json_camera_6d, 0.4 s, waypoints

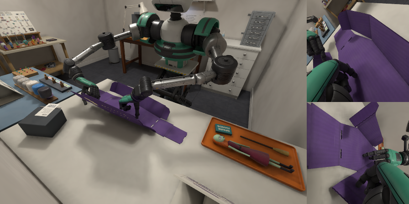R -332 2 738, 4 100 -6, 99 -4 10, 24, tips 14 19 124, 15 73 126, 6 43 75, -10 40 67, -21 39 60. L -120 56 721, -10 85 52, 76 40 -51, 54, tips 15 0 124, 15 -94 126, 6 -44 74, -10 -40 66, -22 -39 59. Base. Camera 1272, 3 -81 -59
{"right": {"position": [-0.332, 0.002, 0.738], "rotation": [-0.097, 0.061, 0.993, 0.994, -0.039, 0.099], "gripper": 0.024, "thumb": [0.014, 0.019, 0.124], "index": [0.015, 0.073, 0.126], "middle": [0.006, 0.043, 0.075], "ring": [-0.010, 0.040, 0.067], "little": [-0.021, 0.039, 0.060]}, "left": {"position": [-0.120, 0.056, 0.721], "rotation": [0.645, -0.337, 0.686, 0.757, 0.405, -0.513], "gripper": 0.054, "thumb": [0.015, 0.000, 0.124], "index": [0.015, -0.094, 0.126], "middle": [0.006, -0.044, 0.074], "ring": [-0.010, -0.040, 0.066], "little": [-0.022, -0.039, 0.059]}, "base": [0.000, 0.000, 0.000]}

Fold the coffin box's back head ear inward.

{"right": {"position": [-0.323, -0.005, 0.741], "rotation": [0.106, -0.087, 0.991, 0.987, 0.130, -0.094], "gripper": 0.019, "thumb": [0.015, 0.024, 0.124], "index": [0.015, 0.069, 0.125], "middle": [0.006, 0.043, 0.075], "ring": [-0.011, 0.040, 0.066], "little": [-0.021, 0.039, 0.059]}, "left": {"position": [-0.116, 0.071, 0.731], "rotation": [0.644, -0.348, 0.681, 0.760, 0.396, -0.516], "gripper": 0.053, "thumb": [0.020, 0.001, 0.124], "index": [0.016, -0.091, 0.126], "middle": [0.006, -0.044, 0.073], "ring": [-0.010, -0.040, 0.066], "little": [-0.021, -0.039, 0.059]}, "base": [0.000, 0.000, 0.000]}
